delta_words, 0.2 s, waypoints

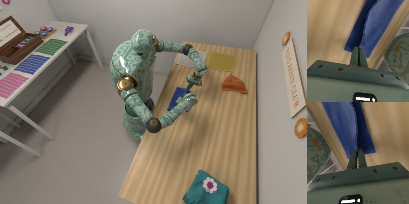R 106 1044 722, -28 89 36, 76 43 -49, 6. L 195 1047 907, -44 89 -9, -90 -43 10, 3. Base. Camera 1894, -7 80 60, 100 8 0

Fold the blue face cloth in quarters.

R right 5 down 17 near 2 cw 1 tipleft 2 open 2 L right 6 down 17 near 2 tipaway 1 ccw 1 tipleft 1 close 2
